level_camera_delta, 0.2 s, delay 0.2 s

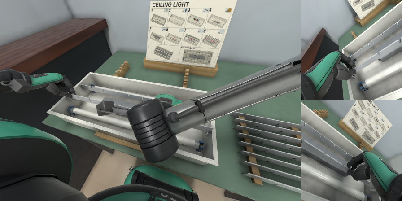R 18 312 177, 3 100 9, 31 -10 95, 0, tips 16 41 124, 29 53 125, 7 53 126, -10 43 56, -22 42 51. L -374 311 298, 2 100 8, -30 8 -95, 0, tips 16 -42 124, 25 -54 126, 7 -54 125, -10 -43 56, -22 -42 51. Base. Head 18 42. Camera 420, -4 78 62, 100 6 0

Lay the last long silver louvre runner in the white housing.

R501513499500500500500t503541475i490483491m497476484r500500500l501499500 L498513501500499500500t504460475i493523488m497519488r500500500l500500500 B500500500 E499500
